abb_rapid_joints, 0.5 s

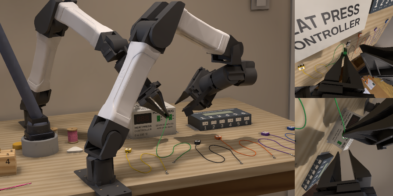R joints 8 32 85 67 25 -41, 395 -111 102, -15 89 -43, -64 24 73, 28. L joints 63 23 97 23 100 -62, 345 -106 82, 43 -45 -78, 71 -37 60, 7. Camera -326 -1316 413, 44 87 -20, 89 -46 -4
T_ROB_R: MoveAbsJ [7.8,31.7,85.4,67.2,25.3,-40.8], vmax, fine, tool0;
T_ROB_R: g_MoveTo 27.9;
T_ROB_L: MoveAbsJ [62.8,22.6,96.6,23.3,99.8,-62.4], vmax, fine, tool0;
T_ROB_L: g_MoveTo 6.8;

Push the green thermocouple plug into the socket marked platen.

T_ROB_R: MoveAbsJ [9.9,40.9,64.9,78.5,31.7,-59.4], vmax, fine, tool0;
T_ROB_L: MoveAbsJ [59.6,32.6,76.7,46.3,93.8,-52.9], vmax, fine, tool0;
T_ROB_L: g_MoveTo 0.0;
